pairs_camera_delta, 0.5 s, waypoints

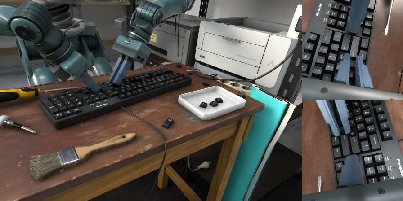R -151 -37 572, 39 56 73, 65 40 -65, 0. L -102 -62 620, -47 88 5, -65 -39 66, 11. Base. Camera 289, 7 -87 -49

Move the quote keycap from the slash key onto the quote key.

R: position x=-2 y=+13 z=+8 rotation rx=-0.1 ry=-0.5 rz=+1.0 | L: position x=+0 y=-2 z=-1 rotation rx=-2.1 ry=+0.9 rz=-1.8 grip=-11
